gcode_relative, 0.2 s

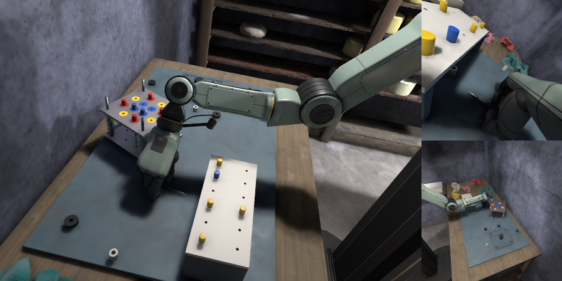R 687 200 890, 0 0 -100, 20 98 0, 6, tips 22 38 129, 24 74 130, 8 52 90, -13 49 79. Base. Camera 547 664 1493, 5 -75 -66, -98 -17 12

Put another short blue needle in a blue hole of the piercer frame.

G91 G1 X0.0 Y0.0 Z0.0 A0.0 B0.0 C0.0 S2.4
M100 (index) 0.4 -3.3 0.2
